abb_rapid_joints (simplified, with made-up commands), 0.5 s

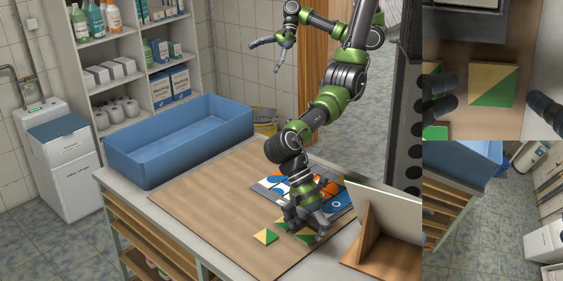R joints 17 -17 129 44 -111 0, 445 -162 196, 73 46 -50, 68 -45 58, 126, tips 0 -75 146, 12 74 147, -12 74 147. L joints 60 24 65 -41 -80 -99, 289 731 31, -2 1 -100, -73 69 2, 62, tips 0 40 139, 12 -39 140, -12 -39 140. Torso joints 784. Base. Camera 306 1659 815, 19 -86 -48, -98 -16 -10
T_ROB_R: MoveAbsJ [17.2,-16.6,128.5,44.1,-110.6,-0.2], v10, fine, tool0;
T_ROB_R: g_MoveTo 126.1;
T_ROB_R: Set_thumb [0.0,-74.9,145.6];
T_ROB_R: Set_index [11.5,73.8,146.7];
T_ROB_R: Set_middle [-11.5,73.8,146.7];
T_ROB_L: MoveAbsJ [60.2,23.9,64.8,-40.5,-80.1,-99.3], v10, fine, tool0;
T_ROB_L: g_MoveTo 61.9;
T_ROB_L: Set_thumb [0.0,40.0,138.7];
T_ROB_L: Set_index [11.5,-39.0,140.0];
T_ROB_L: Set_middle [-11.5,-39.1,139.9];
Set_torso [784.2];
Set_base [0.0,0.0,0.0];

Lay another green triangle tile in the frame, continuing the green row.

T_ROB_R: MoveAbsJ [17.1,-16.6,128.6,44.1,-110.6,-0.2], v10, fine, tool0;
T_ROB_R: Set_thumb [0.0,-74.8,145.6];
T_ROB_R: Set_index [11.5,73.6,146.8];
T_ROB_R: Set_middle [-11.5,73.6,146.8];
T_ROB_L: MoveAbsJ [60.0,24.2,61.5,-40.9,-78.0,-97.1], v40, fine, tool0;
T_ROB_L: g_MoveTo 21.3;
T_ROB_L: Set_thumb [0.0,22.3,129.3];
T_ROB_L: Set_index [11.5,-23.6,130.8];
T_ROB_L: Set_middle [-11.5,-24.1,130.6];
